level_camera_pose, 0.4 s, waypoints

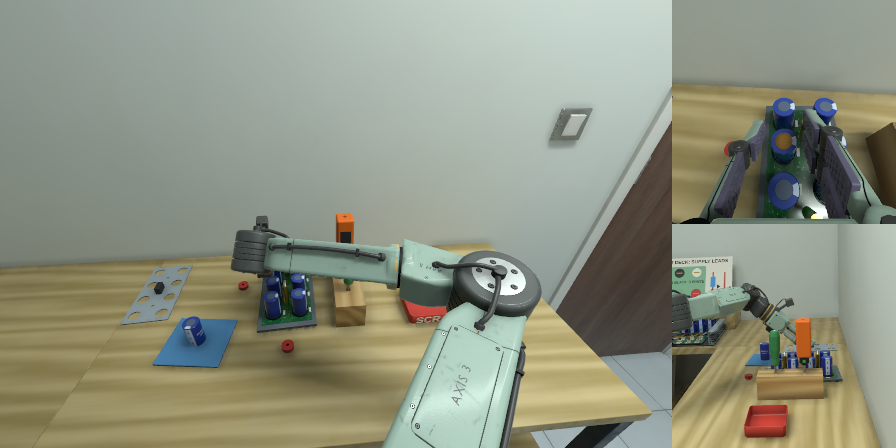R -168 443 562, -11 64 76, 99 0 14, 42. Base. Camera 553, 0 52 85, 100 0 0
R458611390489564576599500514042 B500500500

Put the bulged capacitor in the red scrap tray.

R458620390489564576599500514042
